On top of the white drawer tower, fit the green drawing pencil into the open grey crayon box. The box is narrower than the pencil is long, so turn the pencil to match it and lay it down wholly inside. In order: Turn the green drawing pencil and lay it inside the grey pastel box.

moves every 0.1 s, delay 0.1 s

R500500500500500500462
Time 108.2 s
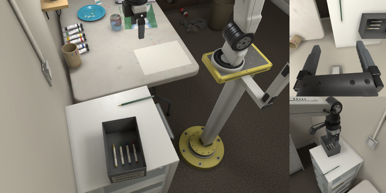C554 R498611400500600500531500405068

R498508499
R495520497499500501500
R493534495499500503500
R490544494499500503500
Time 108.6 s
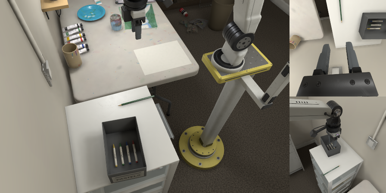C554 R497617400499600499531500405030

R489549494499500503500
R488550494499500504500
R488550493499500504500
R488550493499500504500
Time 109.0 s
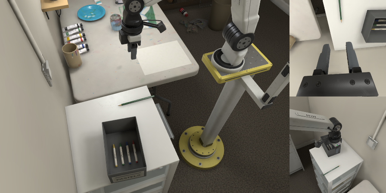C554 R492638397494600498531500405030

R488550493498500504500
R488550493498500504500
R488550493499500504500
R489551493499500504500
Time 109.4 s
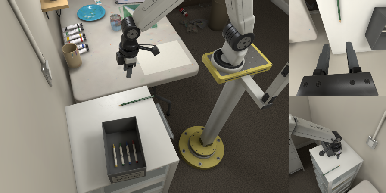C554 R487659394489599496531500405030

R489550493499500504500
R489550494498500503500
R490546495498500503500
R492541496499500503500
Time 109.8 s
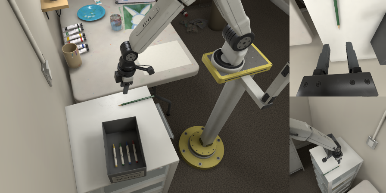C554 R482681392484599494531500405030

R495532497500500503500
R497524498500500502500
R499514499
hold
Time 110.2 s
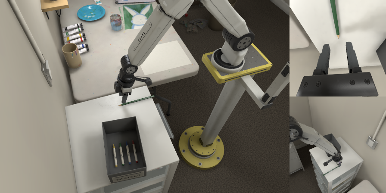C554 R480693390480598494530500405030

R500501500
hold
hold
R500508500
R500521500
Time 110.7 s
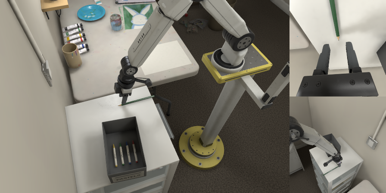C554 R480694390480598494531500405030

R500526500
R500520500
R500511500
R500505500
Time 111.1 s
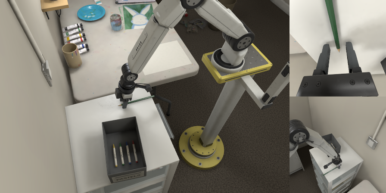C554 R480703390480598494531500405030

hold
hold
R500501500500500500470
hold
hold
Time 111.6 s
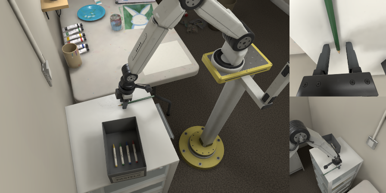C554 R480704390481598494531500405029

hold
R500499500
R500490500
R500479497500497500500
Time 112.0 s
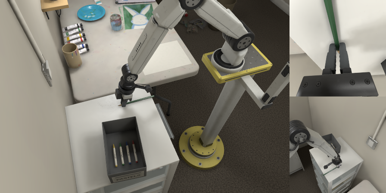C554 R480704390481598494531500405007

R502468489500490500500
R503460480500482500500
R503457470500476500500
R504459462499474500500
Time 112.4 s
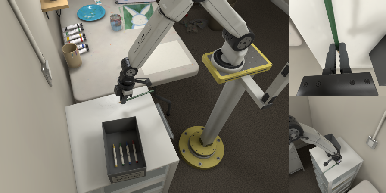C554 R481691386481598491544500410007

R505465454499473500500
R505471450500473500500
R505477447500472500500
R506482445500472500500
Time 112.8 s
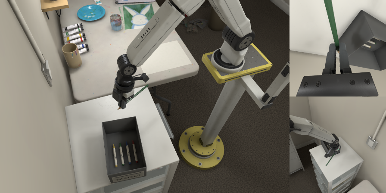C554 R482676368486598485575500433007

R507487444500472500500
R507491444500472500500
R508496443500471500500
R508500444499471500500
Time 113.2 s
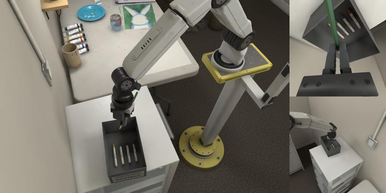C554 R484670344493598481595500469007

R508504451499474499500
R506506460500478500500
R505507470500483500500
R503507480500488500500
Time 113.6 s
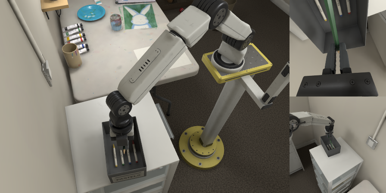C554 R487671323502598480600500507007

R501505490499494500500
hold
hold
R500499500500500500500
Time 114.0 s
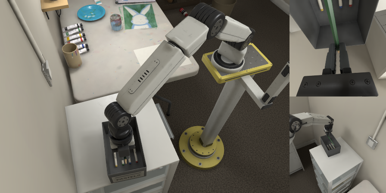C554 R487673317504598479598500519007

R500504500
R500522500
R500541500
R500549500
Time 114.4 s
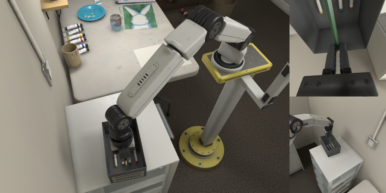C554 R487679317504598479598500519007

R500548500
R500541500
R500532500
R500521500
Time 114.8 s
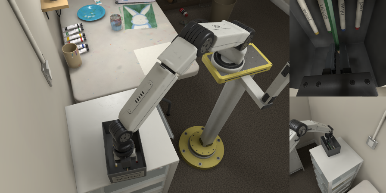C554 R487698317504598479598500519007

R500512500
R500505500
hold
hold
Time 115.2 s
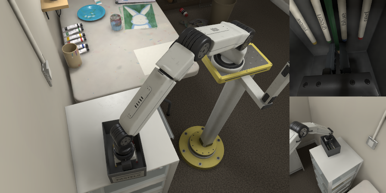C554 R487702317504598479598500519007

R500500500501500500528
hold
hold
hold
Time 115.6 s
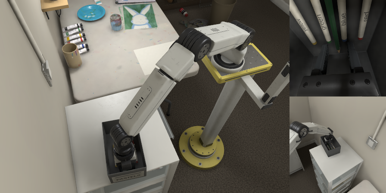C554 R487702318504598480598500519035

hold
R500494500
R500484500
R500470500
R500457500
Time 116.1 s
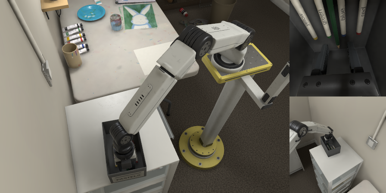C554 R487698317504598480598500519035

R500448500
R500445500
R501444501
R503444503
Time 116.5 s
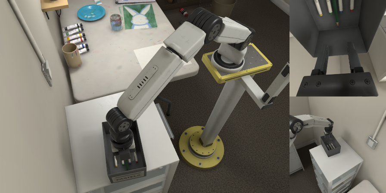C554 R487676318504598480598500519035

R508448508
R514455513
R517466516
R517478515
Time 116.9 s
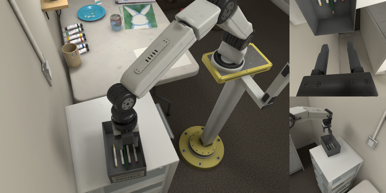C554 R491657321504598480598500519035

R512490511
R505497504
hold
R500500500
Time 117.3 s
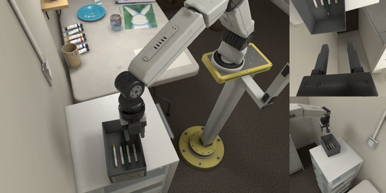C554 R496651325504598480598500519035

hold
hold
hold
hold
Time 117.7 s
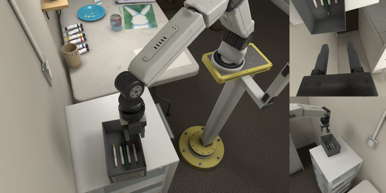C554 R496651325504598480598500519035

hold
hold
hold
hold
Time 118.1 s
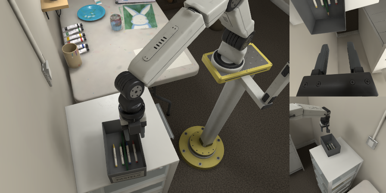C554 R496651325504598480598500519035

done
